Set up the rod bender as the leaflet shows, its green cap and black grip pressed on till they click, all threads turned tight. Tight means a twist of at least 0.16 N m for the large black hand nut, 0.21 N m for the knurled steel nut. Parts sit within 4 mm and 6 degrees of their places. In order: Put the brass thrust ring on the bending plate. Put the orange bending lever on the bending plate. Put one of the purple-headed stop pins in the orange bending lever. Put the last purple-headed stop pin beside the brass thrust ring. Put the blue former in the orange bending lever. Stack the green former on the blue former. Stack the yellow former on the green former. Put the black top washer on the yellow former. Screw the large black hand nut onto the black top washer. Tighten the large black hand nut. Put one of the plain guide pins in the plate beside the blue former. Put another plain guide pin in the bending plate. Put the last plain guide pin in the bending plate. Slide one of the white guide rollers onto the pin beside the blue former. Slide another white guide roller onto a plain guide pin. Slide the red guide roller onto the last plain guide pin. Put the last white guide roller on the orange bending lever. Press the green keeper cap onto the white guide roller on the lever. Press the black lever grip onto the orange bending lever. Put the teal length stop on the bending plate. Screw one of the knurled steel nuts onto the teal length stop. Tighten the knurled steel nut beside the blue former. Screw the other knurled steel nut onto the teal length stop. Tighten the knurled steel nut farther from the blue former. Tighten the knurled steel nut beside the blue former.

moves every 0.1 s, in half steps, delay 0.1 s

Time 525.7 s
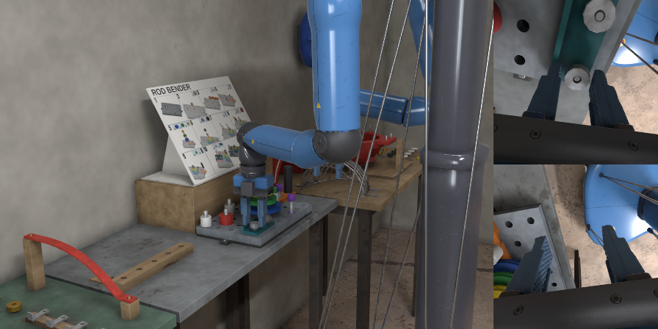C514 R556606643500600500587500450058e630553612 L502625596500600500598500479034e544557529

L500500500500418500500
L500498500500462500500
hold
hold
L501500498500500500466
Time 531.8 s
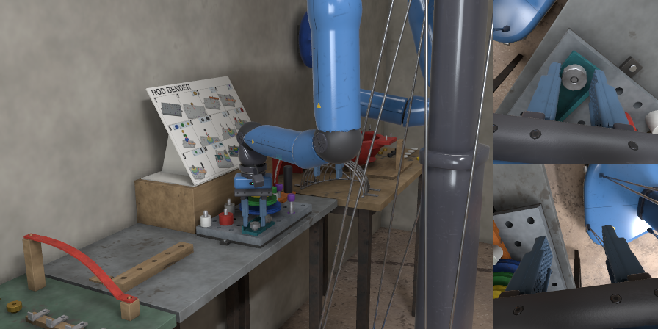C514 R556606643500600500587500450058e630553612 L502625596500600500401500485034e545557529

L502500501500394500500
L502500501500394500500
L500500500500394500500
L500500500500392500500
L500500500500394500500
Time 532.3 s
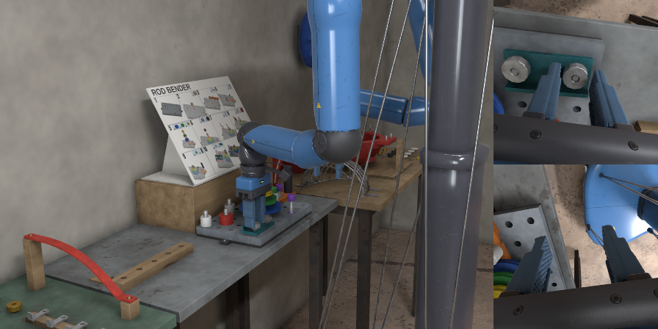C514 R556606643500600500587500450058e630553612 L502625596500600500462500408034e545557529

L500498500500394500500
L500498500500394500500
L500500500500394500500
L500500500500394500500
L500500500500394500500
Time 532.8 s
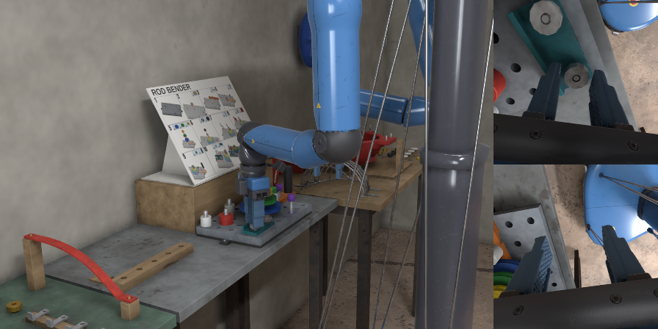C514 R556606643500600500587500450058e630553612 L502625596500600500559500419034e544557529

L500500500500394500500
L500500500500392500500
L500500500500392500500
L500500500500402500500
L500498500500440500500
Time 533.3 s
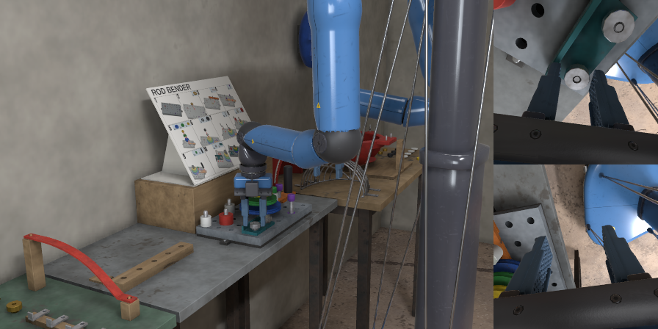C514 R556606643500600500587500450058e630553612 L502625596500600500600500509034e544557529

hold
hold
L500500500500500500466
hold
hold
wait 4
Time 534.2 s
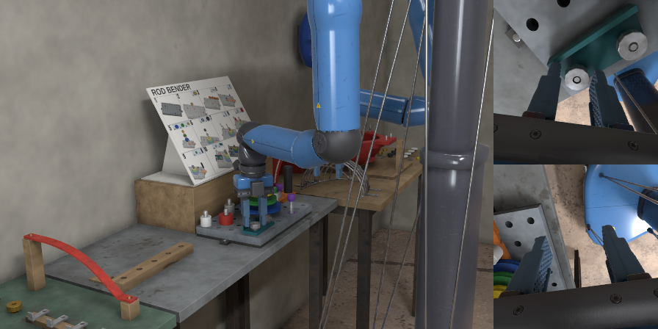C514 R556606643500600500587500450058e630553612 L502625596500600500597500526034e544557529

hold
L498500499500508500500
L498500499502546501500
L498500499502586501500
L498500499499604502500
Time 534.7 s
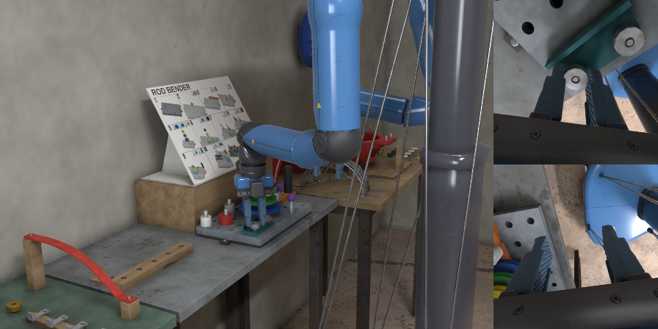C514 R556606643500600500587500450058e630553612 L502625596501600500600499502026e545557529

L498500499499608502500
L498500499500608500500
L497500498502606501500
L497500498502606501500
L497500498502608501500
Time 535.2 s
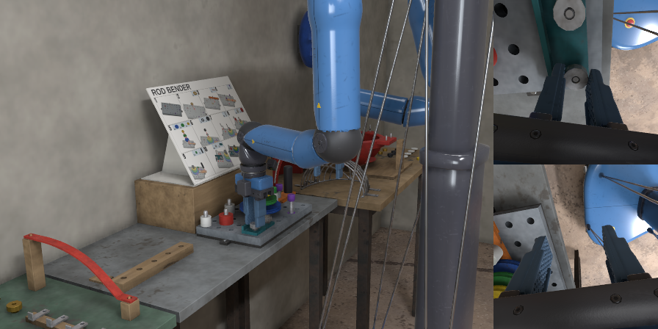C514 R556606643500600500587500450058e630553612 L502625596501600500554500416026e545557529

L496500499501608503500
L496500499501606503500
L496500499502608501500
L497500501502608501500
L497498501502608501500
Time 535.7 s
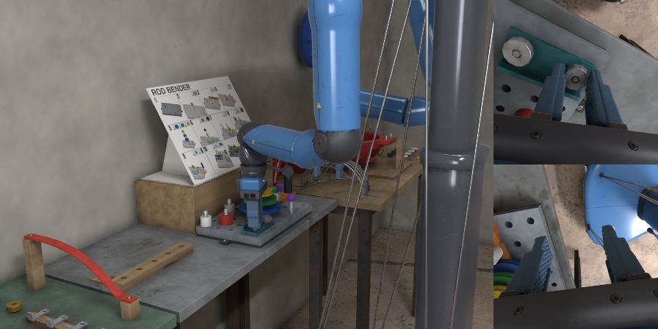C514 R556606643500600500587500450058e630553612 L502625596501600500456500410026e544557529

L497498501502608501500
L497498501502606501500
L497498501503606499500
L497498501503608499500
L497498501500608500500
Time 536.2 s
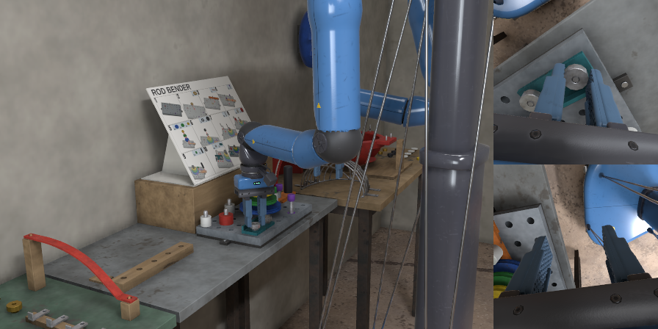C514 R556606643500600500587500450058e630553612 L502625596500600500400500492026e545557529

L497498501500606500500
L497498501500606500500
L497498501500606500500
L497498501500606500500
L498498499500606500500
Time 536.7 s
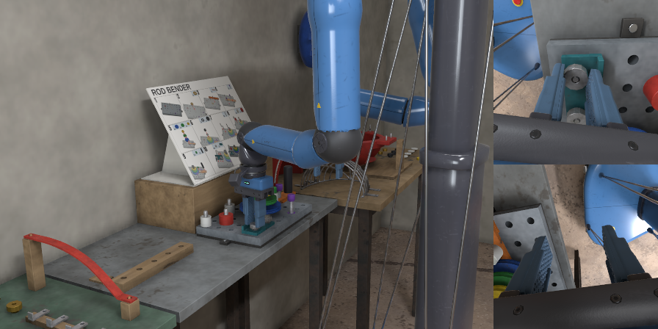C514 R556606643500600500587500450058e630553612 L502625596500600500441500581026e544557529

L498498499502606501500
L498498499502608501500
L498498499500608500500
L498498499500606500500
L498498499502598501500
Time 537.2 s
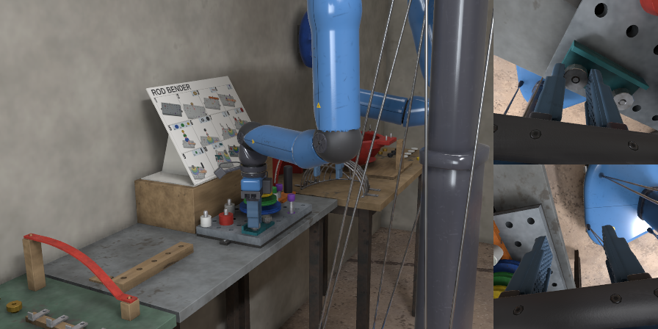C514 R556606643500600500587500450058e630553612 L502625596500600500539500592026e544557529

L498498499500562500500
L498498499500522500500
hold
hold
L498498499500498500510
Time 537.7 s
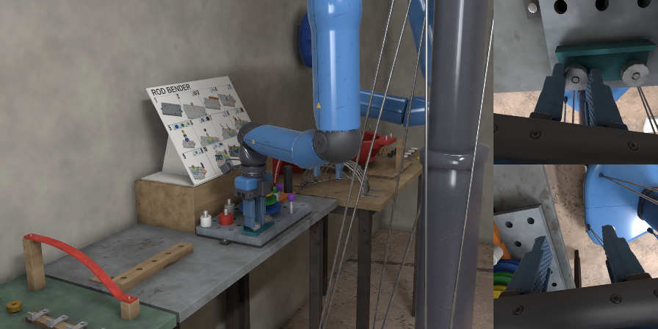C514 R556606643500600500587500450058e630553612 L502625596500600500571500571026e544557529

L498498499500498500508
hold
hold
hold
hold
L500500500500478500500
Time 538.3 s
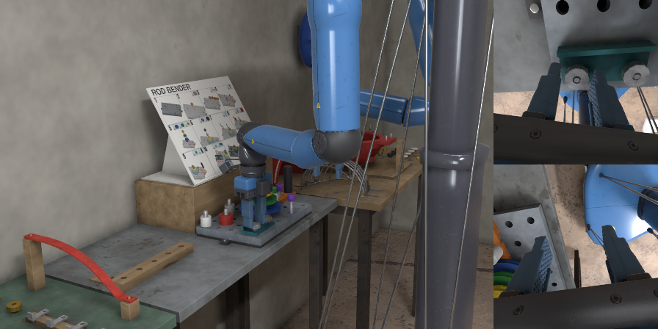C514 R556606643500600500587500450058e630553612 L502625596500600500570500571034e544557529

L500500500500438500500
L500498500500410500500
L500498500500402500500
L501500498500402500500
L501500498500402500500
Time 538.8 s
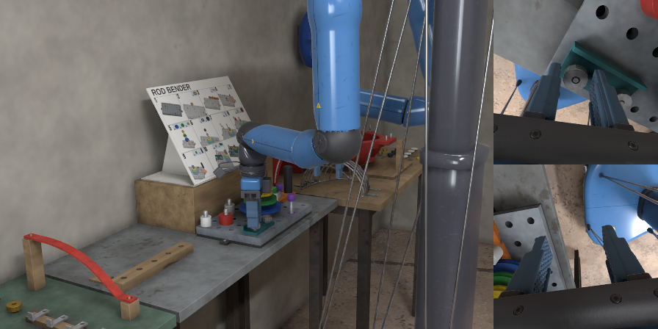C514 R556606643500600500587500450058e630553612 L502625596500600500499500600034e545557529

L500500500500402500500
L502500501500402500500
L502500501500400500500
L500498500500402500500
L500498500500402500500
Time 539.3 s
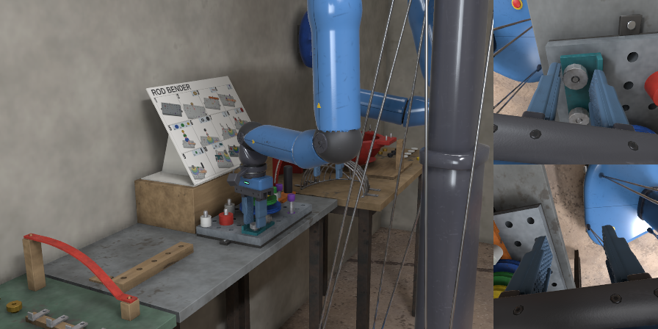C514 R556606643500600500587500450058e630553612 L502625596500600500418500557034e545557529

L500500500500402500500
L500500500500402500500
L500500500500402500500
L500500500500400500500
L500500500500402500500
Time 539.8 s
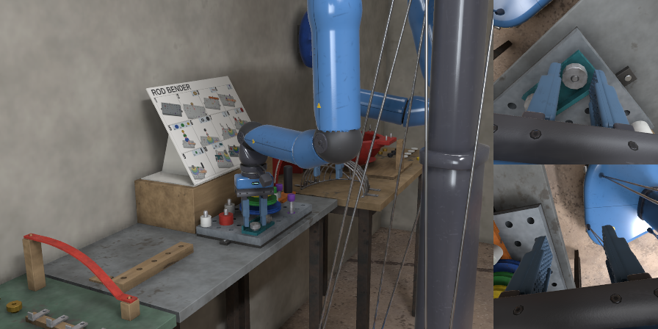C514 R556606643500600500587500450058e630553612 L502625596500600500406500466034e545557529

L500498500501402498500
L500498500501402498500
L500500500498402499500
L500500500498402499500
L500500500500400500500
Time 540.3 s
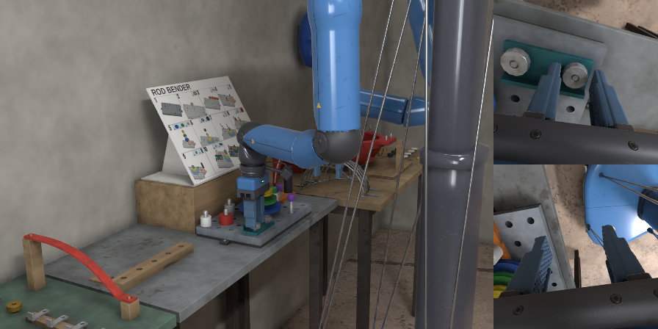C514 R556606643500600500587500450058e630553612 L502625596500600500473500404034e544557529

L500500500500400500500
L500500500500424500500
L500500500500466500500
hold
hold
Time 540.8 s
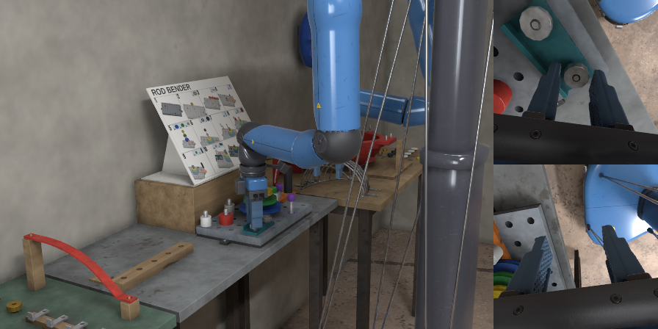C514 R556606643500600500587500450058e630553612 L502625596500600500526500404034e544557529

L500498500500500500466
hold
hold
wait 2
L500500500
L500500500500524500500
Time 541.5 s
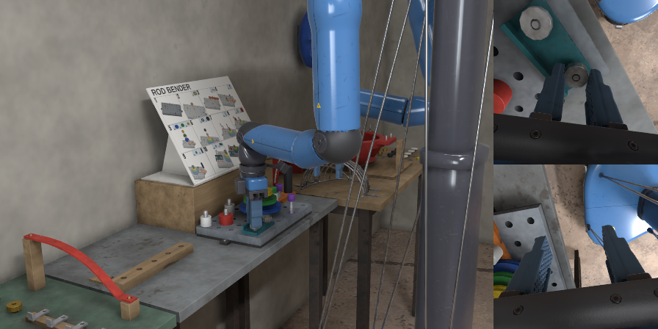C514 R556606643500600500587500450058e630553612 L502625596500600500527500404026e544557529

L500500500500564500500
L500500500502592501500
L500500500502600501500
L500500500500600500500
L501500498500600500500
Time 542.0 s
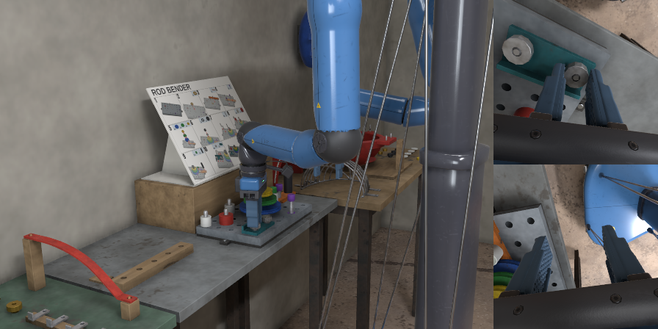C514 R556606643500600500587500450058e630553612 L502625596500600500457500410026e544557529

L501500498500602500500
L499500497500602500500
L499500497500600500500
L499500497500600500500
L499500497500600500500
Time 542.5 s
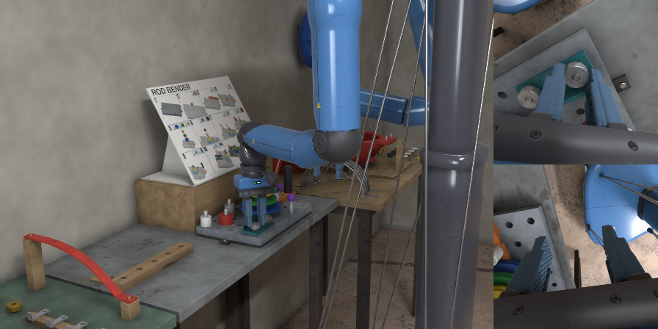C514 R556606643500600500587500450058e630553612 L502625596500600500401500485026e544557529

L498500496500600500500
L498500496500602500500
L497500498500600500500
L497500498500600500500
L497500498500602500500
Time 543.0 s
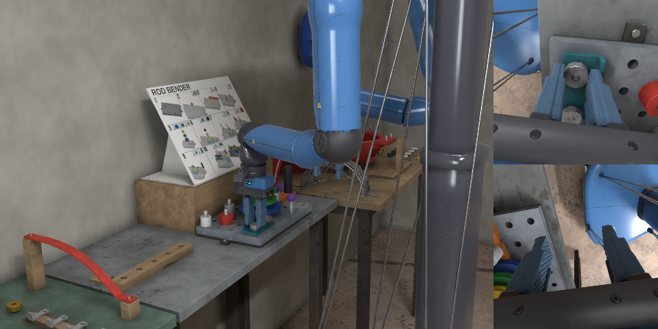C514 R556606643500600500587500450058e630553612 L502625596500600500432500573026e545557529

L497500498500602500500
L496500499500600500500
L496500499501576503500
L496500499501538503500
hold
